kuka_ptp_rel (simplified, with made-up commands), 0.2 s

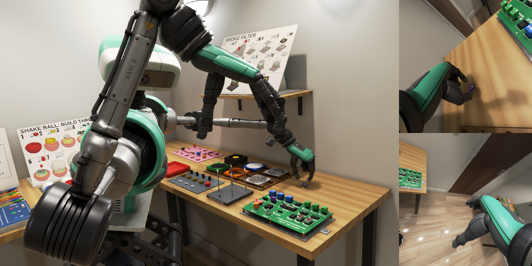R joints -23 80 97 117 99 -115 18, 299 -434 384, 0 -1 -100, 100 0 0, 96, tips 15 -12 123, 21 106 124, 4 106 125, -13 107 122, -28 104 102. L joints 85 43 -79 84 72 -54 -2, 642 160 41, 7 12 -99, -76 66 3, 16, tips 15 -26 125, 15 -69 126, 6 -44 74, -10 -40 66, -22 -39 60. Torso joints 194. Base. Camera 216 -901 486, 4 98 -21, 99 -6 -9

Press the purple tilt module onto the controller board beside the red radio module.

L: PTP_REL {A1 -2.22, A2 -2.00, A3 4.28, A4 -8.75, A5 15.97, A6 -2.09, A7 -23.99}
L: GRIP(16.0)
